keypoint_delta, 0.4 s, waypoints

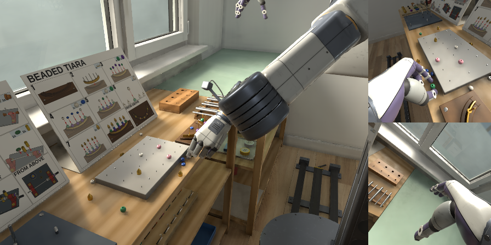R 280 119 1259, 0 100 0, -89 0 45, 96, tips 15 -12 123, 21 106 124, 4 106 125, -13 107 122, -28 104 102. L 22 460 732, -41 88 23, 48 0 88, 8, tips 16 -31 124, 16 -63 126, 6 -44 69, -10 -41 61, -22 -40 56. Base. Camera 475, 0 44 90, 100 1 0

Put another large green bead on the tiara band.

R500500500 L472487514557523477548522472t499501500i499498500m500501503r500500502l500500502 B500500500
